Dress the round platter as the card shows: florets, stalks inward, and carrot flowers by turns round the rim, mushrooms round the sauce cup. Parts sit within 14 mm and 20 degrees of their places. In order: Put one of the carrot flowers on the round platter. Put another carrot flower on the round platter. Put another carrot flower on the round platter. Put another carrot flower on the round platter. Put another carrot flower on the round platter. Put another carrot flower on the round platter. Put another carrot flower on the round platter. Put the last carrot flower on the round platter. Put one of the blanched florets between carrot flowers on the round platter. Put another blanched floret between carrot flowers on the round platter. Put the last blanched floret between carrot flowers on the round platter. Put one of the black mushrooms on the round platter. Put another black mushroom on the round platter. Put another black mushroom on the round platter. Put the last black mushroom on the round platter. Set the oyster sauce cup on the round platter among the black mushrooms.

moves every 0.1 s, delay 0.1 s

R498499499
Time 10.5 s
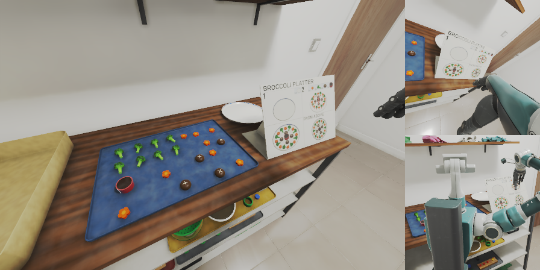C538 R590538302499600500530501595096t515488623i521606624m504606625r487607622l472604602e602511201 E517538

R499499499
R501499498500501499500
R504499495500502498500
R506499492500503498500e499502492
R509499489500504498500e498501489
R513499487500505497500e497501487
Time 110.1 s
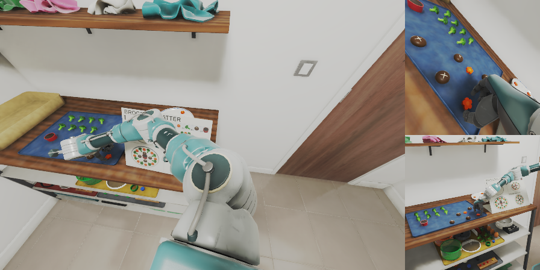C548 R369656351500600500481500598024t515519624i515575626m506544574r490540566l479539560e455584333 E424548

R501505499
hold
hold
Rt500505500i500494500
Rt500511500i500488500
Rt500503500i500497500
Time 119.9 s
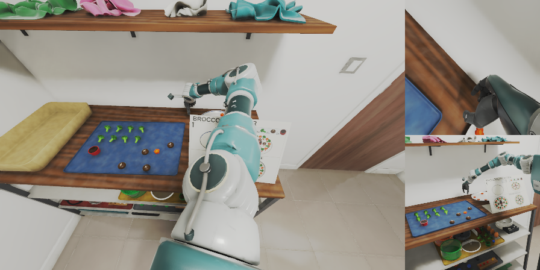C548 R473642429500600500484500599024t515519624i515574625m507543574r491541566l479540559e530555351 E424548

B541507494
B536506495
B530506496
B524504496
B517503497
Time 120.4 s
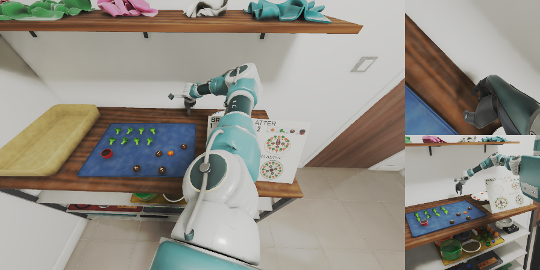C548 R473642429500600500484500599024t515519624i515574625m507543574r491541566l479540559e530555351 E424548

B510502498
hold
hold
hold
hold
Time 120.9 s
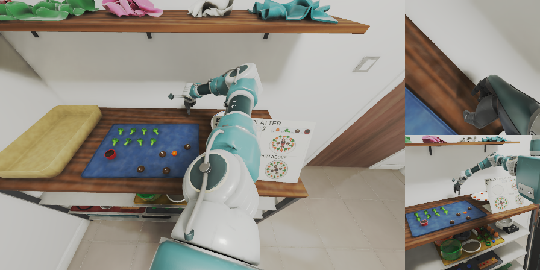C548 R473642429500600500484500599024t515519624i515574625m507543574r491541566l479540559e530555351 E424548

hold
hold
hold
hold
hold
R499499494
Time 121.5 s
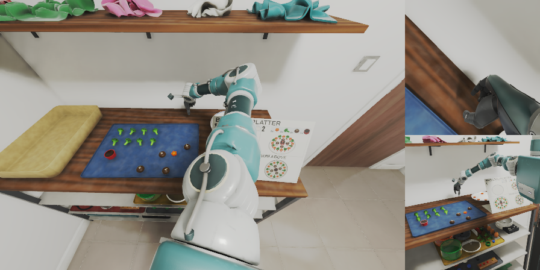C548 R473642429500600500484500599024t515519624i515574625m507543574r491541566l479540559e530555351 E424548

R498499487500501500500
R496499477500503500500
R494499467500504500500
R491499456500505500500
R489500447499506500500
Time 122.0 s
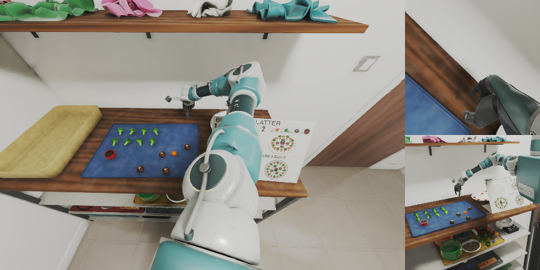C548 R471642421500600500487500599024t515519624i515574625m507543574r491541566l479540559e533553350 E424548

R488500443499506500500
R487501442499506500500
R487503441500507500500
R487506441500507500500
R487508441499507500500
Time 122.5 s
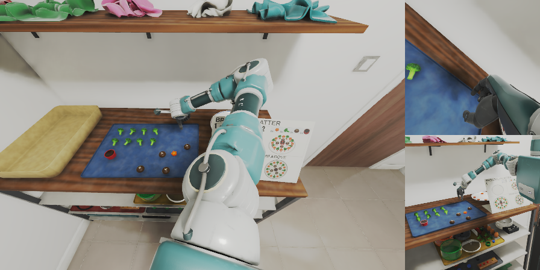C548 R465642393500600501499499600024t515519624i515574625m507543574r491541566l479540559e536551349 E424548

R488509442499506500500
R488509445499506499500
R490510451499505499500
R492509462499504500500
R494508472500503500500
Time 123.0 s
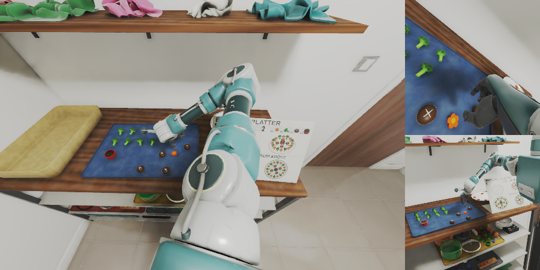C548 R458647362500600500511500599024t515519624i515574625m507543574r491541566l479540559e526557353 E424548

R497506484
R499504492
hold
hold
hold
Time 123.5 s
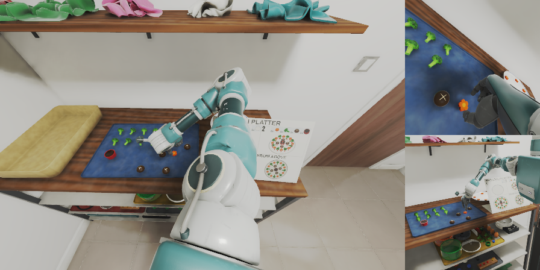C548 R457649357500600500513500599024t515519624i515574625m507543574r491541566l479540559e522559353 E424548

R500505498500501500500t500499500i500501500
R499512497
R499516497
R500516497
R501513498
R501510498
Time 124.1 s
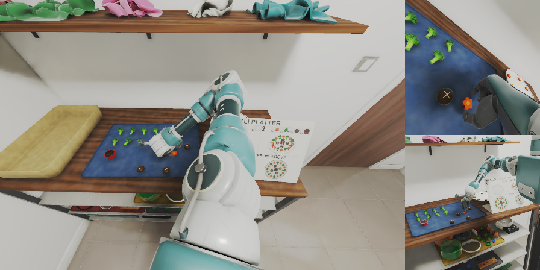C548 R457656356500600500514500599025t515519624i515575625m507543574r491541566l479540559e519563354 E424548

R501505499
hold
hold
Rt500505500i500495500
Rt500511500i500490500
Ri500489500
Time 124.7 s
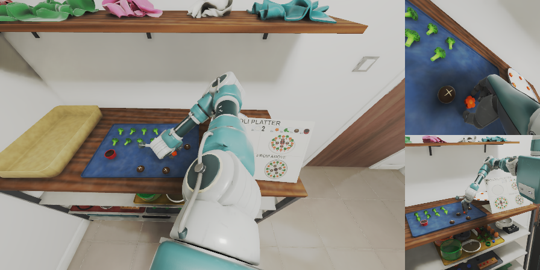C548 R456657356499600500514500599024t515519624i515574625m507543574r491541566l479540559e518563354 E424548

Rt500505500i500494500
Rt500503499i501495499
Rt501507498i502491497m500500497r499500497l500500498
Rt501510498i502489497
Rt501510498m500500497l501500497
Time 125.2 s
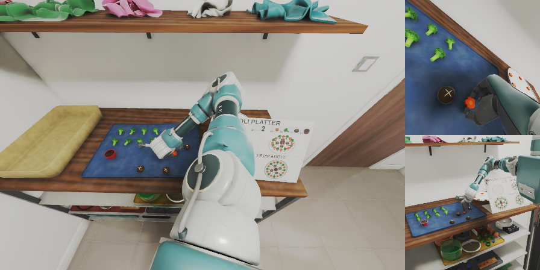C548 R456658356499600500514500599013t515527624i516566625m507543572r490541564l479540558e518563354 E424548

Rm500500497r500500497
Rm500500497l501501498
R501498499m500500497r500500497l500500498
R501492499m500500497r500500497l500500498
R500481499t501508498i500493498m500500497l500500498
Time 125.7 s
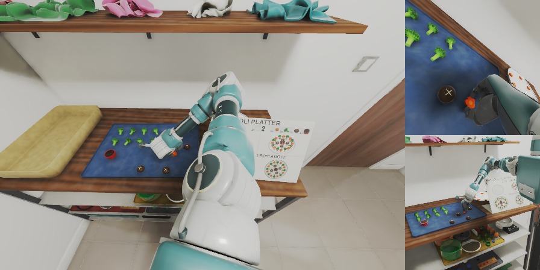C548 R457657356500600500514500599012t515527624i516566625m507543568r490540560l479540555e519562354 E424548

R501470500t501504499i500496499m500500497r500501497l500501498
R506463503500501500500t501503500i500497500m500501499r500501499
R512460510500504500500r500502500
R520462519500506500500m500501501r500501501l501500501e533483491
R528467528499508500500t500505499i501495499m500500502e538483487
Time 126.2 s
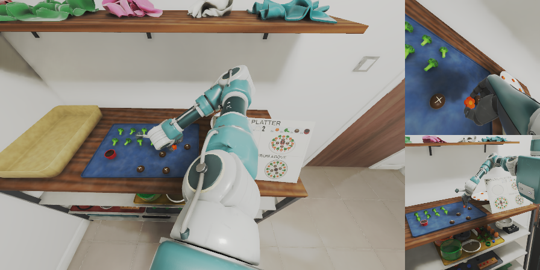C548 R459642358500600500516500599013t516527624i515567625m507544565r490541558l478541552e527556352 E424548

R535476535499511500500e538485485
R541486539500513500500
R543494542501513500500
R543497543501513500500
R543499543500513500500
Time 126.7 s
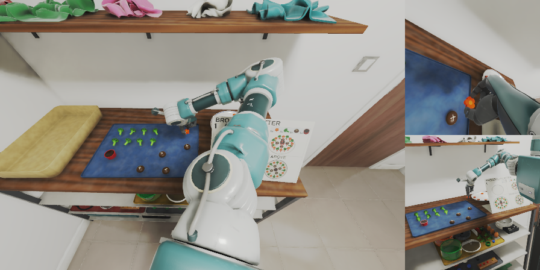C548 R477632377500600500535500594013t516527624i516567625m507544567r490542559l479541553e544549345 E424548

R543500543500513500500t500506499i500494499
R543499543501513500500t500505499i500495499e509499494
R543499543501513500500t500506499i500494499e505502497
R543499543501513500500t500505499i500495499m500500499e501503500
R542499543501513499500t500506499i501494499e496503503
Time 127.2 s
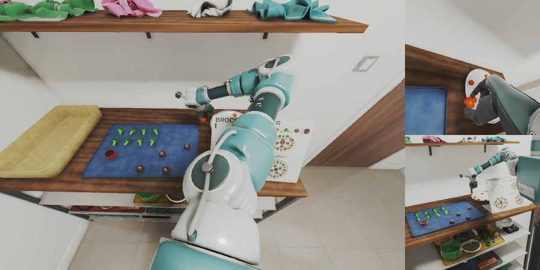C548 R499631401499600500556501583013t516527624i515567625m507544567r490542559l479541553e550546341 E424548

R542499542501513499500t500507498i501493498
R542500542501513500500t500508498i501492498r500500499l500500499
R542505541501513500500t500509498i501491498m500501498r500501498
R539512540501512499500t501510498i502490498l500501498
R533519535501510499500t501511497i502489497m500501498r500501498
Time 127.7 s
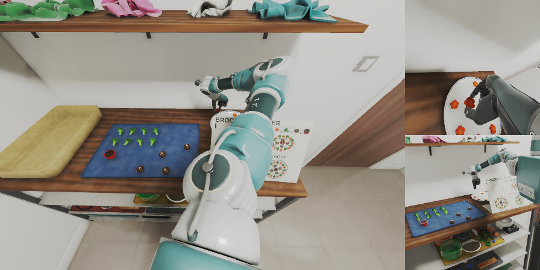C548 R524633426499600500576501566012t515528624i515566625m507545565r490542558l479541552e544549345 E424548

R526524528501508499500
R518527519501506499500t501512497i501488497
R509529510i501489497
R503529504501501500500
R500526501
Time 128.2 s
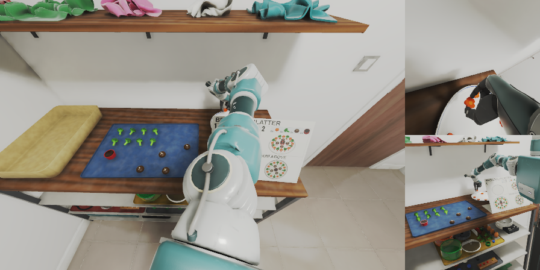C548 R535647437500600499582500557012t515528624i515566625m507545563r490543556l478542551e531557350 E424548

R499520499
R498514497501500499500
R499508496t501510498i501490498m500500499
Rt501506499i501494499
Rt501505499i501495499m500499501r500500501l500499501
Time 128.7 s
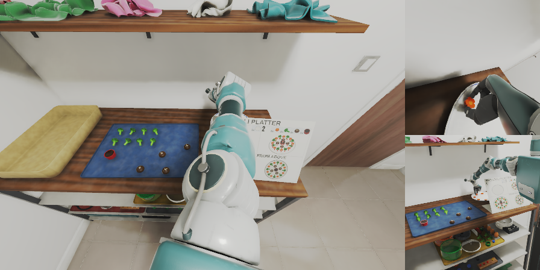C548 R535658438500600500583500556012t515528624i515566625m507545563r490543556l478542551e521563353 E424548

Rm500499503r500499502l500499502
hold
Rm499500502
hold
R499498495
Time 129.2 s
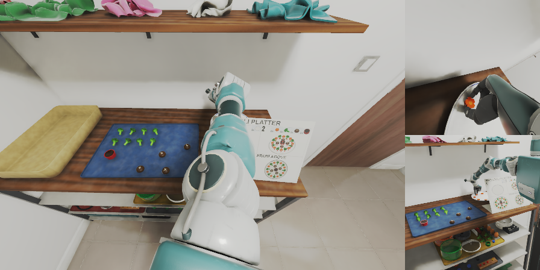C548 R535658438500600500583500556012t516528624i515566626m506544566r490542558l478541553e521563353 E424548

R499498494
hold
hold
hold
R499497496t500503499i500497499r500500501
Rt500501500i500499500r500500501
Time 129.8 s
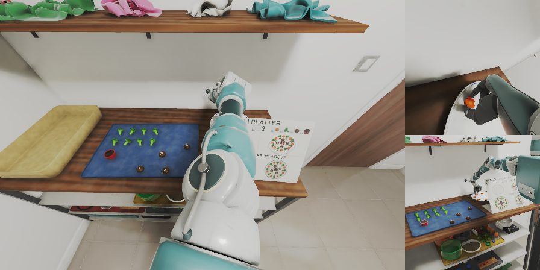C548 R535658437500600500583500556012t516528624i515567626m506544566r490542558l478541553e522562353 E424548

R500497496t500499500i500501500r500500499
R500496496t500498500i500502500r500500499
R500493496t500498500i500502500
R500490496t500497500i500503500
R499485496t500494500i500506500m500500502r500500502l500500502
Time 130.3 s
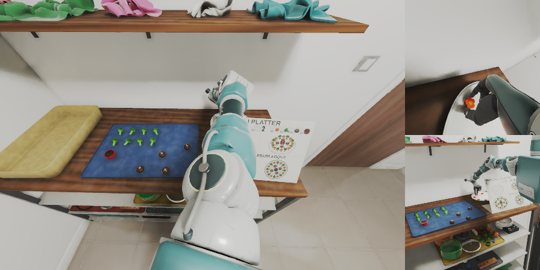C548 R535656437500600500583500556016t516525624i515569626m506544566r490542558l478541553e524561352 E424548

R497480495m500498504r500498503l501498503
R489478491500501501500m500500506r500497504
R481478487501501502500m500500506r500498504l501499504
R469480484502500502500r500500502l500500503
R458483481503500503500r500500502l500500503
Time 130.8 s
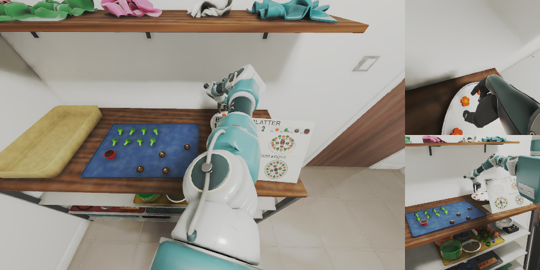C548 R530647435499600501583500556024t515520624i515575626m506544572r491539562l479539557e532556350 E424548

R449490479504500503500m500500501r500500502
R444495477505500503500
R442499477505501504500r500501501
R442500477505501504500
R443501477504500504500r500501501
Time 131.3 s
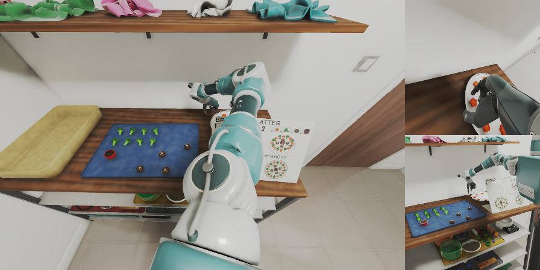C548 R504641425494599510583499555024t515519624i515575626m506543574r491540565l479539560e534554349 E424548

R443500476504500503500
R443500476505500503500
R442500476505500504500
R443500477505500504500
R444500477505501504500
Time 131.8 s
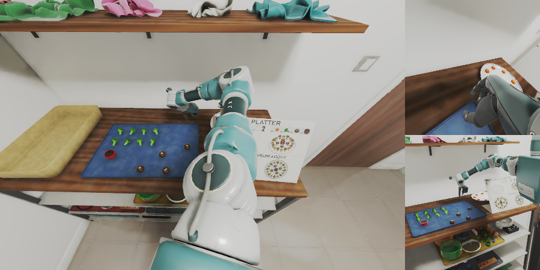C548 R474641414488598519583500555024t515519624i515575626m506543574r491540566l479539560e524558353 E424548

R444502477505501503500
R443503477505500503500e458512503
R443504477505500503500e457511500
R445505477505500504500e456512498
R450507478505500503500e457512496
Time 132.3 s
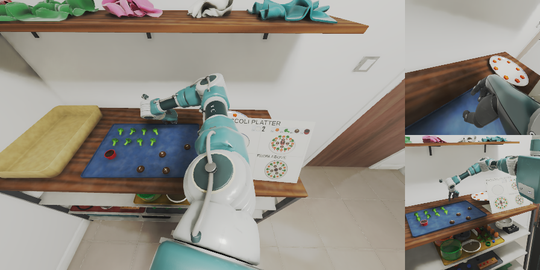C548 R441644402482594528584500554025t515519624i515575626m506543574r491540566l479539560e500567354 E424548

R455506481505500503500e460513494
R464505485504500503500
R475506489
R487504493501500501500
R495502496
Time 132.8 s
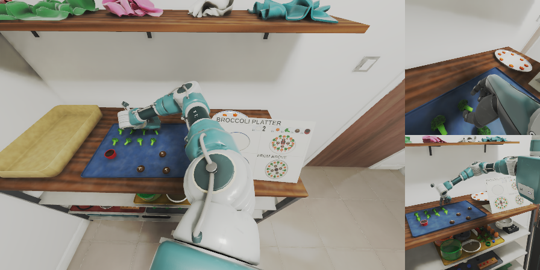C548 R422647394478592534584500554025t515519624i515575626m506543574r491540566l479539560e485571352 E424548

R499500498
hold
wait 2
R501499499
R501499500
R502499502
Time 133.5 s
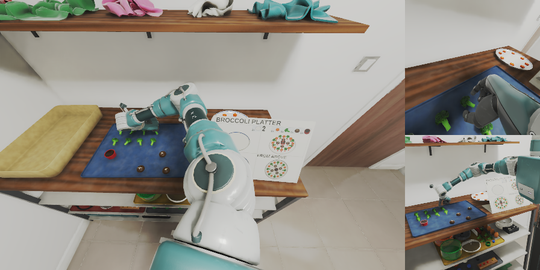C548 R421647394478592534584500554025t515519624i515575626m506543574r491540566l479539560e485571351 E424548

hold
R502499500
hold
hold
R503501499t500502500i500497500
R505504499t500505500i500494500
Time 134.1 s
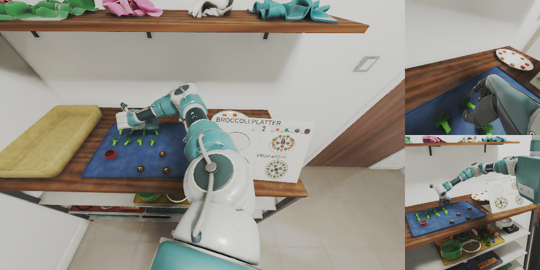C548 R421647395478592534584500554025t515519624i515575626m506543574r491540566l479539560e485571352 E424548

R507508499501499500500
R507513500501498500500t499504500i499495500
R506517500t500503500i500495499
R504518499t500507499i501491498m500500498r499500498l500501498
R502515498t500501500i500498500m500500501r499500500l500501500
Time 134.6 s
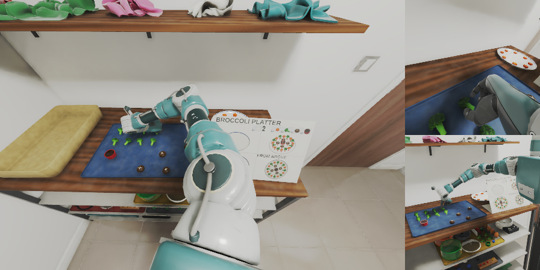C548 R424654395478591534583500555015t515525624i515567625m506543574r491540566l479539560e486574351 E424548

R501510499i499502500m500500501l500500501
Rr500500501l500499501
R501501498
Rt499498500
hold
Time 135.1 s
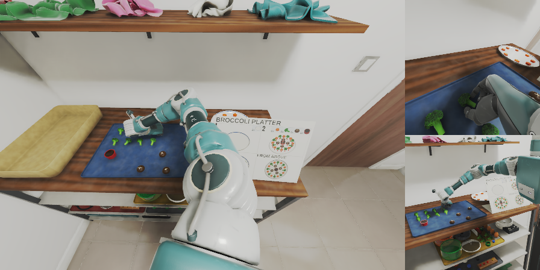C548 R424658395477591534583500555013t516527624i515567625m506544575r490540566l478539560e485575351 E424548

Rt499502500i500499500
R500500499t499503500i500496500
hold
Rt499504500i500496500
Ri500496500
Rt499504500i500496500
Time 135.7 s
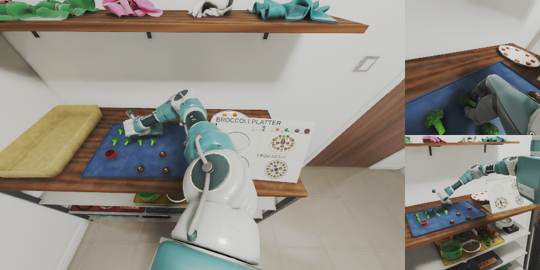C548 R424658395477591534583500555008t516530624i515563625m506543574r490540566l478539560e485575351 E424548

Rt499504500i501496500
Rt499504500i501496500
Rt499504500i501496500
Rt498505500i500496500
Rt498505500i500496500
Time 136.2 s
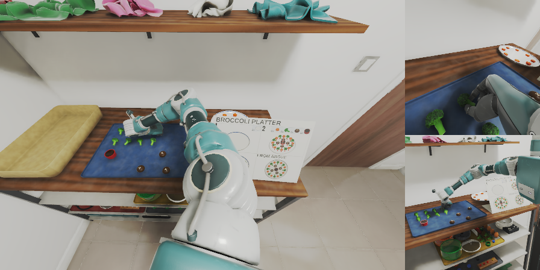C548 R424658395477591534583500555002t517533625i516557626m506543574r490540566l478539560e485575351 E424548

Rt499502499i500499499
Rt499506498i501495498m500500499r500500499l501500499
Rt499510496i501491496m500500497r500500497l501500497
Rt500513496i502490497
Rt500512496m500500497r500500497
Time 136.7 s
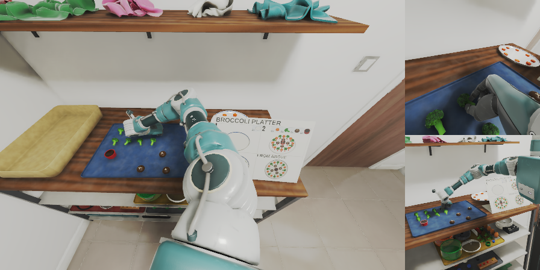C548 R424658395477591534583500555000t516535624i516556625m506544573r490540564l479539558e485575351 E424548

R501499499i502490497m500500497r500500497l501501497
R501494499i501490496m500500497
R501486499t500509498i501491497m500500497r500500497
R502474499t500505499i500495498m500500497r500501497l500500498
R505466501t500504499i500496499m500500497l500501498e512485505
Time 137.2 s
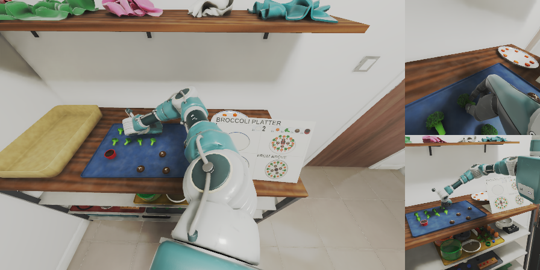C548 R424653395478591534583500555000t516535624i516556625m506544568r490540560l479540554e487573352 E424548

R512461507500502500500l500501499e516481506
R520460514500503500500r500501500
R531464523500505500500l500500501
R540470531500506500500
R548481536500507500500
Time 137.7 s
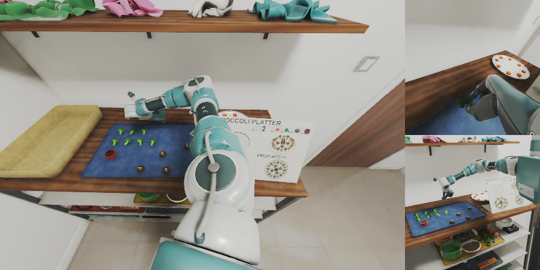C548 R434635403479591535586500551000t516535624i516556626m506544566r490542559l479541553e496565354 E424548

R553489538500507500500
R555496537500508500500
R555498535500508500500
R554499532501508500500
R554498529501508500500
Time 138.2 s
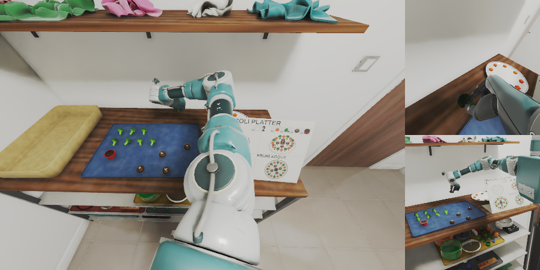C548 R461632423484592537592500539000t516535624i516556626m506544566r490542559l478541554e512562354 E424548

R555499525500508500500
R555499522500508500500
R554498517501508500500
R554498513501508500500
R554499509500508500500
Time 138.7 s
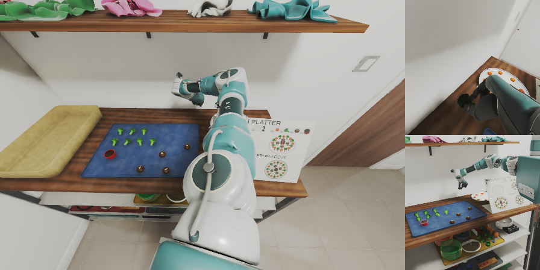C548 R492632436490591540597500524000t516535624i516556626m506544566r490542559l478541554e524558352 E424548

R553499506500508500500
R553499502500508500500
R554499499500508500500e519495495
R554499496500508500500t502505498m500500501e518496494
R552502493500508500500e516496494
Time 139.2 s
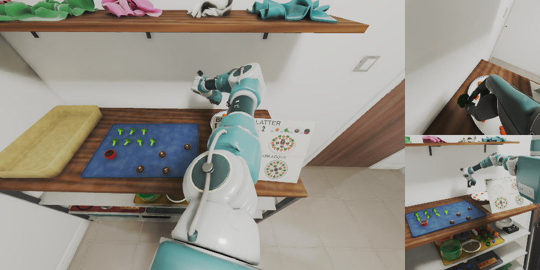C548 R520632438496591541600500510000t516535624i516556626m506544566r490542559l478541554e535554349 E424548

R550509491500507500500
R546516491500507500500
R538522492500506500500
R528527493500504500500t500506499i501494498
R517530495500503499500i501493497m500500499l500500499
